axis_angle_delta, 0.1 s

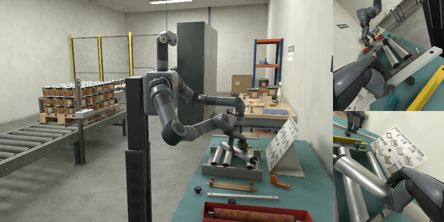R 493 -84 143, 5 2 -100, 88 47 5, 38, tips 16 20 123, 26 74 125, 6 74 124, -14 43 56. L 516 281 127, 0 -6 -100, 13 99 -6, 17, tips 17 -28 124, 25 -61 125, 6 -62 124, -14 -43 56. Base. Camera 354 -1619 666, -17 97 -19, 99 17 -1

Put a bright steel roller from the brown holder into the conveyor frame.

right position: 0.7 3.9 -0.2; rotation: -0.04 -0.02 -1.00 11.7; gripper: 2.4; thumb: 0.5 4.0 -1.5; index: -0.2 -2.2 -0.6; middle: 0.0 -2.1 -0.8; ring: 0.0 0.0 0.0
left position: 0.0 0.0 0.0; gripper: 0.1; thumb: 0.2 -1.8 -0.5; index: -0.1 0.9 -0.3; middle: 0.0 0.9 -0.4; ring: 0.0 0.0 0.0
base: 0.0 0.0 0.0
